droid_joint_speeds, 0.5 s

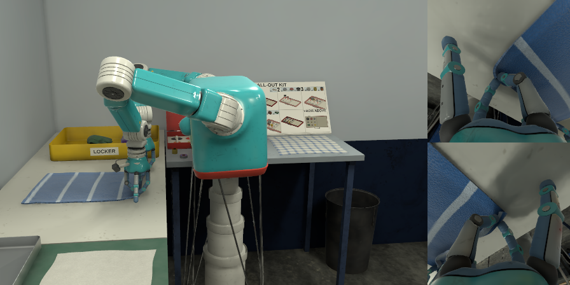R joints 94 45 -98 130 -98 67 103, 309 -122 25, 0 1 -100, -100 0 0, 1, tips 0 -8 122, 83 0 118, 0 6 120, -83 0 118. L joints 111 41 -117 129 -93 48 105, 315 130 25, 1 0 -100, 100 0 1, 0, tips 0 7 122, 84 0 118, 0 -5 121, -83 0 118. Torso joints 381. Base. Camera 173 1534 573, -8 -96 -26, -100 8 0

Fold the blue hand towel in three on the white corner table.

[0.00, 0.00, 0.00, 0.00, 0.00, 0.00, 0.01, 0.79, 0.000, -0.018, 0.006, 0.009, 0.000, -0.007, 0.000, 0.022, 0.009, -0.007, 0.000, -0.007, 0.00, 0.00, 0.00, 0.01, 0.00, 0.00, 0.01, 0.79, 0.000, 0.020, 0.006, 0.009, 0.000, -0.007, 0.000, -0.024, 0.009, -0.010, 0.000, -0.009, 0.000, 0.000, 0.000, 0.000]
